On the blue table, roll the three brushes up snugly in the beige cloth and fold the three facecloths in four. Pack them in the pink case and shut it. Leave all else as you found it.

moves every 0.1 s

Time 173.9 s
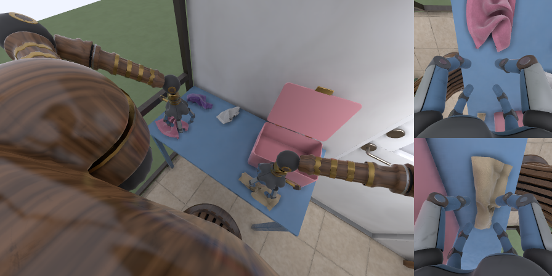C558 R575698303498600498402498483084t500448679i552500679m500552679r448500679e654577256 L460676387500600500483500599080t500550679i549500679m500450678r450500679e380544356 E535558

R500483499502500498500
R500485498502500498500
R500490498
hold
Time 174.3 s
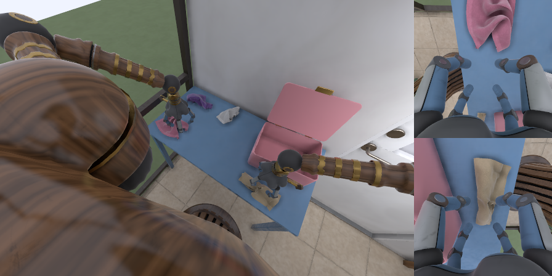C558 R575693303500600500401500483084t500448679i552500679m500552679r448500679e655574256 L460676387500600500483500599080t500550679i549500679m500450678r450500679e380544356 E535558

hold
hold
R499505497504500498500
R499512496507500496500
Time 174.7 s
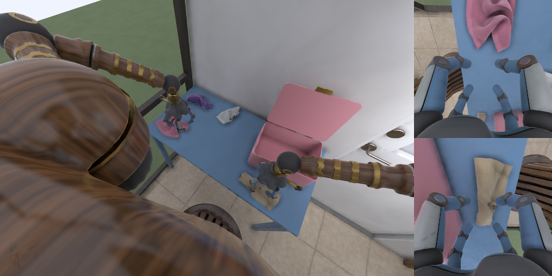C558 R575695303502600504402503483084t500448679i552500679m500552679r448500679e655575256 L460676387500600500483500599080t500550679i549500679m500450678r450500679e380544356 E535558

R498514495508500495500
R498514495508500494500
R499514494508500494500e494518504
R499514495508500495500e494518503
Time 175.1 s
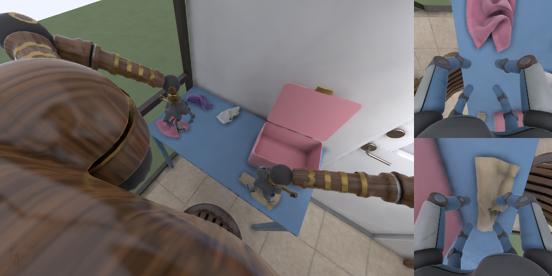C558 R575702301510598515402513484084t500448679i552500679m500552679r448500679e653582256 L460676387500600500483500599080t500550679i549500679m500450678r450500679e380544356 E535558

R499513496507500495500e494521501
R499513496505500496500
R500511497503500498500
R500509499
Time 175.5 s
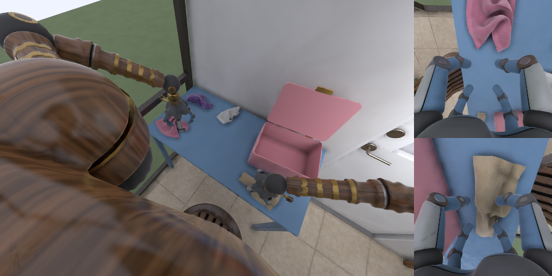C558 R575707301515597521403518485084t500448679i552500679m500552679r448500679e651589256 L460676387500600500483500599080t500550679i549500679m500450678r450500679e380544356 E535558

R500509500
R500509499
R501509499
R501508499
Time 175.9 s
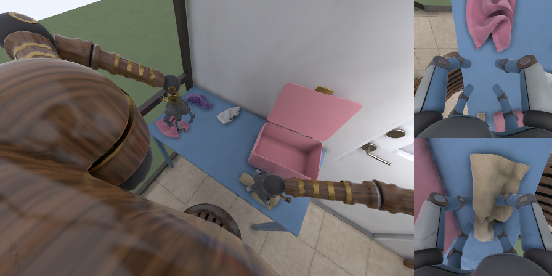C558 R575712301515597521403518485084t500448679i552500679m500551679r448500679e650592256 L460676387500600500483500599080t500550679i549500679m500450678r450500679e380544356 E535558

R500504499
hold
hold
Rt500502500i496500500m500497500r503500500
